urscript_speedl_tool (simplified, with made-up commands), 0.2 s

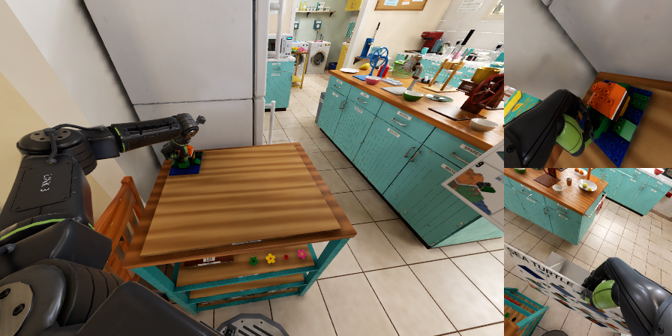R 643 70 132, -35 91 23, 93 32 18, 0, tips 15 40 124, 21 53 126, 3 54 126, -13 52 122, -27 51 109. L -307 457 566, 1 100 1, 92 0 -40, 0, tips 17 -39 106, 20 -51 107, 6 -44 68, -10 -41 61, -21 -40 55. Base. Head 24 41. Camera 1360, 0 66 75, 100 0 0

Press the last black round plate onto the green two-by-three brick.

right: speedl(in_tool([0.000, 0.000, 0.000, 0.00, 0.00, 0.00]), a=5)
right: rq_move(254)
right: set_thumb([0.000, 0.000, 0.000])
right: set_index([0.000, 0.000, 0.000])
right: set_middle([0.000, 0.000, 0.000])
right: set_ring([0.000, 0.000, 0.000])
right: set_little([0.000, 0.000, 0.000])
left: speedl(in_tool([0.000, 0.002, 0.013, 0.00, 0.00, 0.00]), a=5)
left: rq_move(255)
left: set_thumb([0.000, 0.000, 0.000])
left: set_index([0.000, 0.000, 0.000])
left: set_middle([0.000, 0.000, 0.000])
left: set_ring([0.000, 0.000, 0.000])
left: set_little([0.000, 0.000, 0.000])
set_base([0.000, 0.000, 0.00])
set_head([0.00, 0.00])
